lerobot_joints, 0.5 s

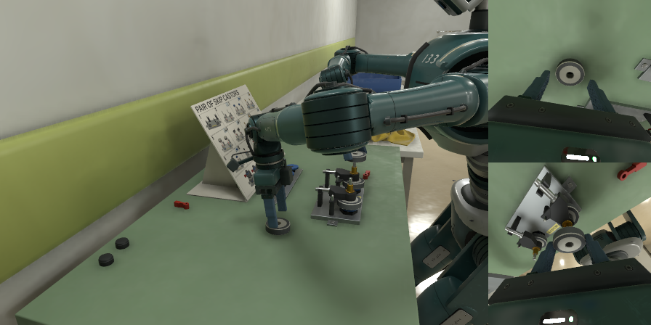R joints 93 29 -94 121 -70 74 -61, 267 -20 975, -34 20 -92, -49 -87 0, 57. L joints 91 49 -105 105 93 -80 56, 418 219 890, -14 0 -99, 1 -100 0, 73. Torso joints 400. Base. Camera 213 946 1290, 34 -88 -34, -94 -35 -4
{"right_j1.pos": 92.5, "right_j2.pos": 28.7, "right_j3.pos": -94.3, "right_j4.pos": 121.4, "right_j5.pos": -69.8, "right_j6.pos": 74.2, "right_j7.pos": -61.2, "right_grip.pos": 51, "left_j1.pos": 90.5, "left_j2.pos": 48.7, "left_j3.pos": -105.2, "left_j4.pos": 104.8, "left_j5.pos": 93.0, "left_j6.pos": -80.1, "left_j7.pos": 55.6, "left_grip.pos": 66, "t1.pos": 400.5, "forward.pos": 0.0, "left.pos": 0.0, "turn_left.pos": 0.0}

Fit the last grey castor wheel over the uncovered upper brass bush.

{"right_j1.pos": 89.7, "right_j2.pos": 28.5, "right_j3.pos": -96.8, "right_j4.pos": 121.0, "right_j5.pos": -73.7, "right_j6.pos": 72.3, "right_j7.pos": -61.8, "right_grip.pos": 42, "left_j1.pos": 87.8, "left_j2.pos": 47.8, "left_j3.pos": -105.9, "left_j4.pos": 103.3, "left_j5.pos": 90.9, "left_j6.pos": -77.8, "left_j7.pos": 55.3, "left_grip.pos": 66, "t1.pos": 400.5, "forward.pos": -0.2, "left.pos": -0.1, "turn_left.pos": 0.0}
